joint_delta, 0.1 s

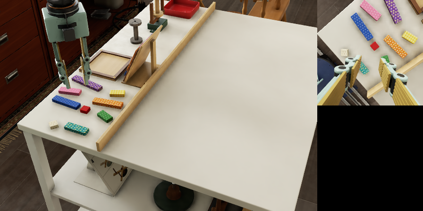R joints 10 37 112 0 32 -48, 725 -126 966, -1 0 -100, 62 -79 0, 47. Torso joints 160. Base. Camera -192 -751 1716, 73 27 -63, 33 -94 -2

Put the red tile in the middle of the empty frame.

R498519495503481410493 B500500500
